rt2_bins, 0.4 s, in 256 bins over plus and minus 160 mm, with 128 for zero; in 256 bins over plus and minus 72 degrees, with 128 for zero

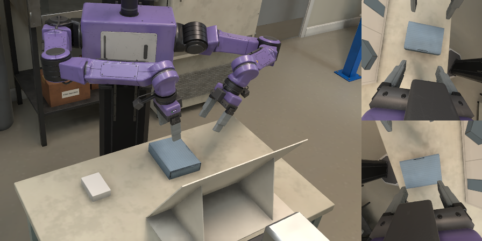R 462 127 146, -8 18 -98, 92 38 0, 80. L 403 272 135, 19 -46 -87, -93 -38 -1, 79. Camera 1600 -55 1010, -80 15 -58, 11 99 10

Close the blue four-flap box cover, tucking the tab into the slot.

1 128 128 128 128 128 128 39 128 128 128 128 128 128 41
